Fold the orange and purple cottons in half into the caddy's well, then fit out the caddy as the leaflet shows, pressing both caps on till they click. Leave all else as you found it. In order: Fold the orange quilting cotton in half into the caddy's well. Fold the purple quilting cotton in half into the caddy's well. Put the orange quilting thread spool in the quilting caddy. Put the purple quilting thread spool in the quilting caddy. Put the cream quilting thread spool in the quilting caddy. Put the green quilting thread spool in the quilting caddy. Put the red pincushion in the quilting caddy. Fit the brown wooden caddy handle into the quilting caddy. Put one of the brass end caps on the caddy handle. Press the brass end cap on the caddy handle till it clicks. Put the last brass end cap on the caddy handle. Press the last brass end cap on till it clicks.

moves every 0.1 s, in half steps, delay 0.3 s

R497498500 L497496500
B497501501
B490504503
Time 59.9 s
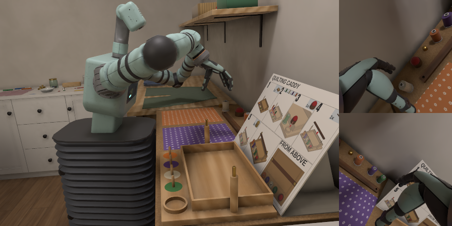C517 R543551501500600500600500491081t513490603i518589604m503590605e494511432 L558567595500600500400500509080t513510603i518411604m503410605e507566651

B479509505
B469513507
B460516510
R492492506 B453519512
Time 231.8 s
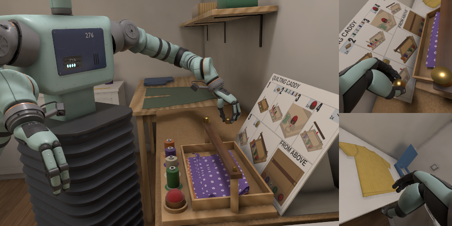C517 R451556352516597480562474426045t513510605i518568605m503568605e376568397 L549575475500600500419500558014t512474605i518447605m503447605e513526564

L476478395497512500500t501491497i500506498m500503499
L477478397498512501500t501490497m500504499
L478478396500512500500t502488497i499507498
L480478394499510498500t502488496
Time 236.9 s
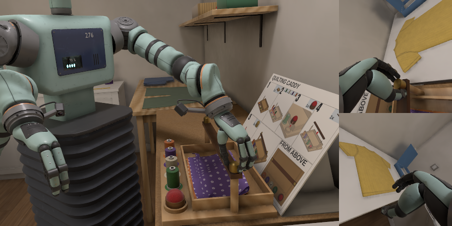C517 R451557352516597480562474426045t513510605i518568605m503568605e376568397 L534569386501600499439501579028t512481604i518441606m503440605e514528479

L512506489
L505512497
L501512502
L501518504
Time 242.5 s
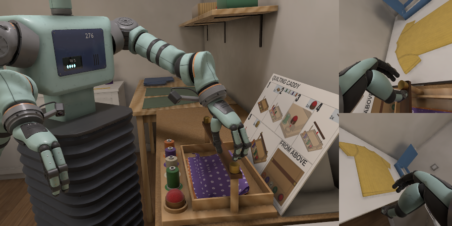C517 R451557352517597480562474426045t513510605i518568605m503568605e377568397 L528562388501600499439501579036t513485604i518436605m503436605e516528481

L458484520t500504500i500496500m500496500e503504508
L458486520t500504500i500496500m500496500e502502506
L458486520t500505500i500495500m500496500
L452484522i500497500
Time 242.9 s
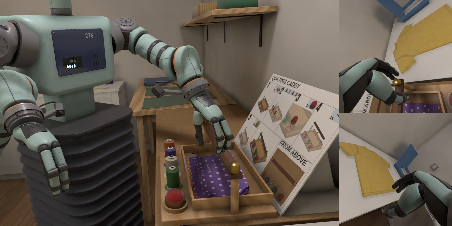C517 R451557352516597480562474426045t513510605i518568605m503568605e377568397 L519559391501600499439501579045t513490604i518432606m503431605e516530483

L444482524
L445482526
L453486523
L470492516
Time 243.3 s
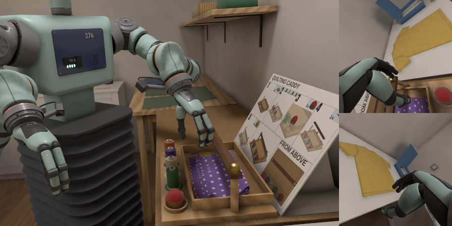C517 R451557352516597480562474426045t513510605i518568605m503568605e376568397 L509557396501600499438501579054t513494604i518427606m503427605e515532484

L487496509
hold
hold
hold
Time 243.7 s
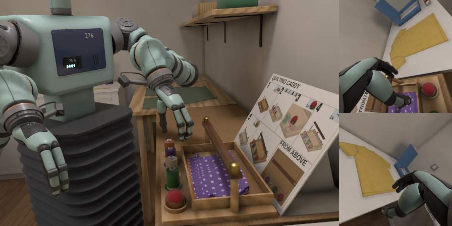C517 R451557352517597480562474426045t513510605i518568605m503568605e377568397 L501555399501600499439501579055t513495604i518427606m503427605e514534484

hold
hold
hold
hold
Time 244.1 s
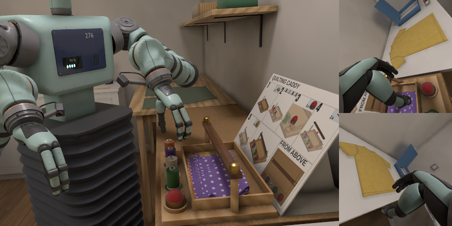C517 R451557352516597480562474426045t513510605i518568605m503568605e377568397 L501555400501600499439501579055t513495604i518427606m503427605e514534484

hold
hold
hold
hold
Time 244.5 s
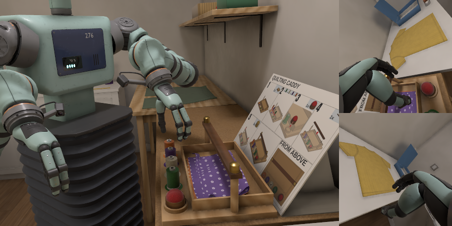C517 R451557352517597480562474426045t513510605i518568605m503568605e376568397 L501555400501600499439501579055t513495604i518427606m503427605e514534484

done
